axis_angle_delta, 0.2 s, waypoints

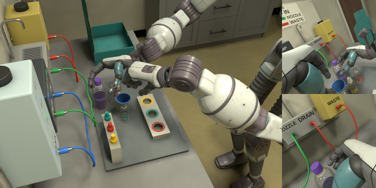R 796 -66 117, 62 60 -50, 70 -72 1, 72, tips 21 12 153, 30 104 154, 6 104 154. L 693 89 211, 18 -35 -92, -71 60 -36, 16, tips 21 -32 153, 23 -84 155, 9 -54 93. Base. Camera 890 853 901, -20 -71 -67, -96 29 -2

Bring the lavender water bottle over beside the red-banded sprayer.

right position: 0.7 0.8 -2.0; rotation: 0.24 0.33 0.91 0.3; gripper: 7.2; thumb: 0.0 0.0 0.0; index: 0.0 0.0 0.0; middle: 0.0 -0.1 0.0
left position: -0.1 0.0 0.0; rotation: -0.90 -0.21 0.38 0.8; gripper: 1.6; thumb: 0.0 -0.1 0.0; index: 0.0 0.0 0.0; middle: 0.0 0.0 0.0
base: 0.0 0.0 0.0
